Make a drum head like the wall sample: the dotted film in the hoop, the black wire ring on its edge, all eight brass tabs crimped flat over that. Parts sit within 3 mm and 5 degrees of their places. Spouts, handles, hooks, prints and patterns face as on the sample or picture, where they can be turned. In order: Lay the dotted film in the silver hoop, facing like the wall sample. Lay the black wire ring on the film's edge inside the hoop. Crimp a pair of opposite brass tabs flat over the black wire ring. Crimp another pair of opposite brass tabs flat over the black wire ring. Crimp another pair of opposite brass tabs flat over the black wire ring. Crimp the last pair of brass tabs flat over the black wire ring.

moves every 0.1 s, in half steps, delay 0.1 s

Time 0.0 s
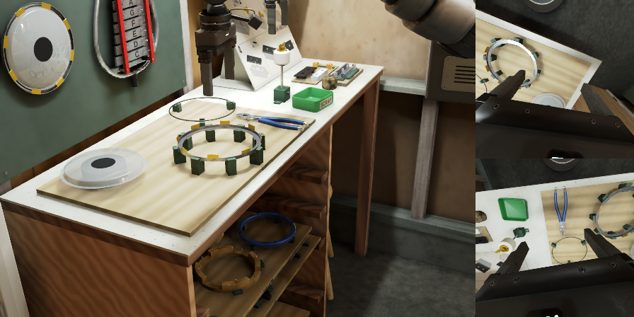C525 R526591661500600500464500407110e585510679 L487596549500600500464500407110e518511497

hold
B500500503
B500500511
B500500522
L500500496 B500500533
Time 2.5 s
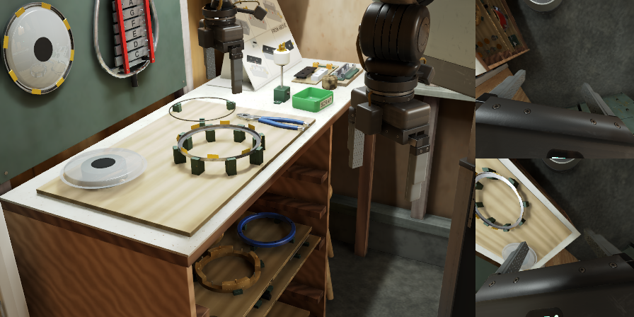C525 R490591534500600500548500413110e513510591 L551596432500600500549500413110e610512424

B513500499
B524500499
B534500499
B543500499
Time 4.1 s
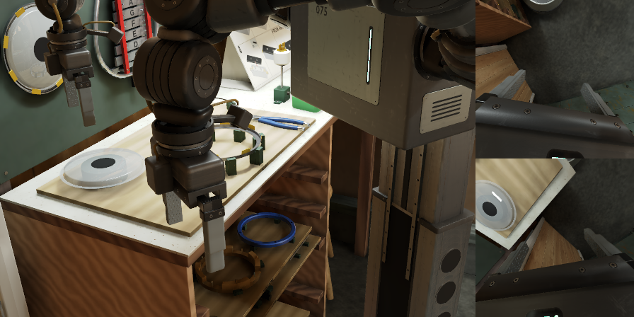C525 R422591498501600500548500412110e447510555 L482596395500600500549500413110e544511388

B513500500
B504500498
L508496504 B500500491
B499500480
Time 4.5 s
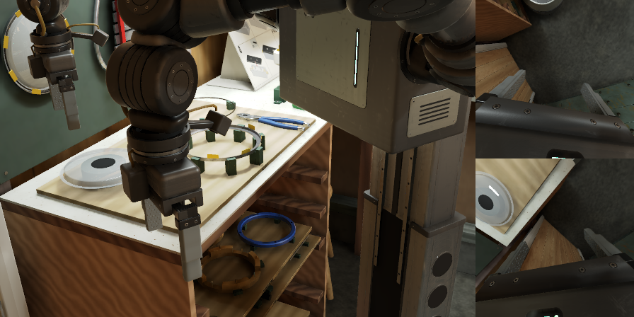C525 R417591496501600500548500412110e441510552 L478596393500600500548500412110e538511384

L500498504 B499500468
R494502504 B500500458
L492502504 B501500450
B500500441
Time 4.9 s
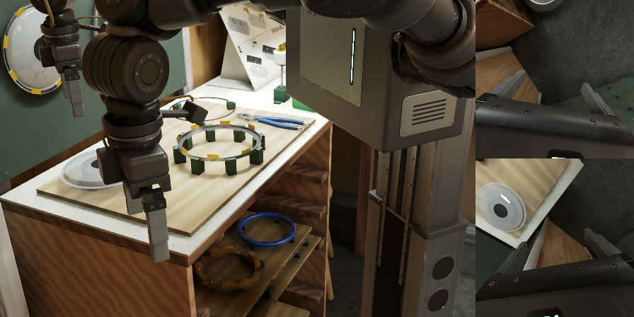C525 R417591512500600500539500408110e445510563 L466596404500600500539500408110e527511388

B500500434
R506498504 L504496504 B500500428
R504498504 B500500424
B500500422
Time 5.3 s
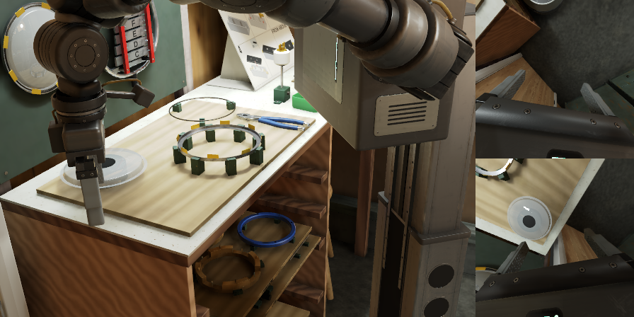C525 R418591543500600500519500402110e456510587 L445596428500600500520500402110e502512399

B500500421
R500500500 B500500421
B500500422
B500500425
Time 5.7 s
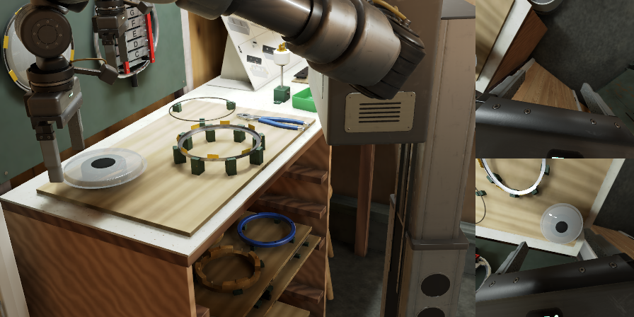C525 R428591579500600500496500400110e475510612 L426596460500600500496500400110e476511418

B500500431
B500500437
B500500445
B500500453
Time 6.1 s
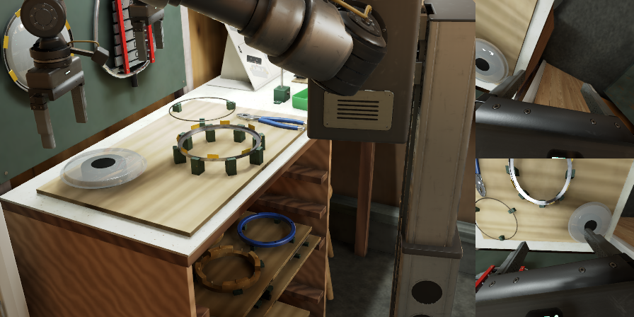C525 R443591607500600499476500403110e496510630 L418596490500600500476500403110e457511440

R500498496 L500500496 B500500464
B500500474
R498500496 L500500494 B500500485
R498500494
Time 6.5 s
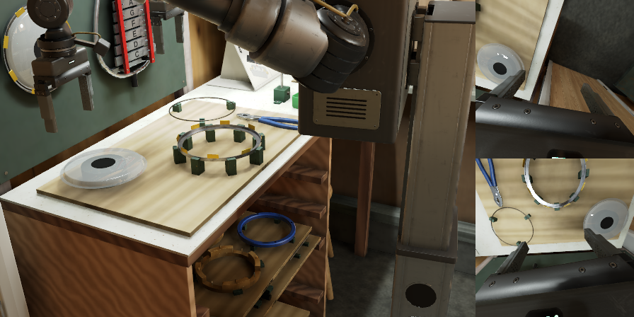C525 R453591619500600499466499406110e510510638 L416596506500600500466500406110e449511454

hold
hold
hold
hold
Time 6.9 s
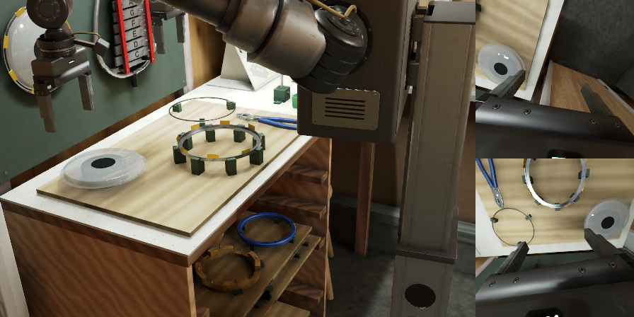C525 R453591618500600500466500406110e511510638 L415596505500600500466500406110e448512455

hold
R496508498500494500500 L498506506500506500500
R490516492500486502496 L494514510500516502496
R482526488500476502500 L490524518500526502500
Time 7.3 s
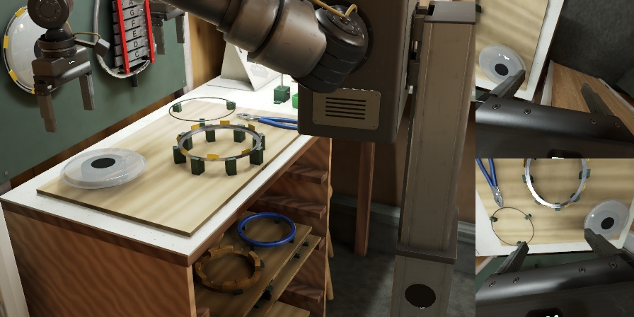C525 R452592618500600500468500405110e510510638 L415596506500600500463500407110e448512455

R476532486502468504493 L486530526502532502493
R472538484502464504500 L486534530502536502500
R472540484500462504497 L486536532502538502497
R474540484500462504500 L486534530502538502500
